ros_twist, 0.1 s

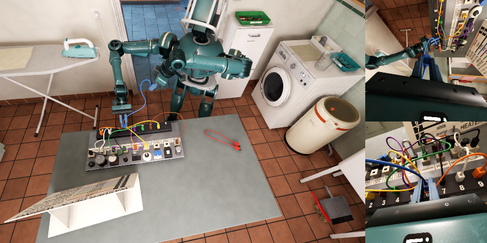R 580 -268 87, 72 42 -56, 49 -87 -1, 13. L 472 -113 366, 9 -55 -83, 99 16 0, 17. Base. Camera 1013 199 968, -55 -15 -82, -34 94 6

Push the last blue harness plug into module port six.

right_twist: {linear: {x: 0.050, y: 0.046, z: -0.012}, angular: {x: 0.00, y: 0.00, z: 0.00}}
right_gripper: {position: 0.000}
left_twist: {linear: {x: 0.000, y: 0.000, z: 0.000}, angular: {x: 0.00, y: 0.00, z: 0.00}}
left_gripper: {position: 0.000}
cmd_vel: {linear: {x: 0.000, y: 0.000}, angular: {z: 0.00}}
